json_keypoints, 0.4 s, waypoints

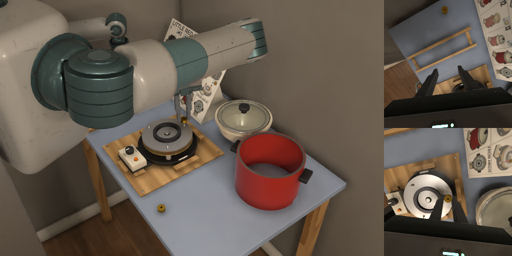R 600 6 115, 0 0 -100, 77 -64 0, 25. L 583 270 149, 0 0 -100, 81 -58 0, 64. Base. Camera -251 -665 961, 62 46 -64, 58 -81 -2
{"right": {"points": [599.2, 5.9, 234.6, 582.5, 19.9, 114.5, 616.9, -8.4, 114.7]}, "left": {"points": [582.7, 269.5, 269.1, 617.3, 245.4, 149.2, 549.3, 294.1, 148.9]}, "base": [0.0, 0.0, 0.000]}

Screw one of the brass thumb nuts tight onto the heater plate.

{"right": {"points": [599.2, 6.3, 230.1, 592.3, 12.4, 110.1, 607.8, -0.3, 110.2]}, "left": {"points": [582.9, 269.8, 268.8, 617.4, 245.7, 148.9, 549.5, 294.4, 148.7]}}
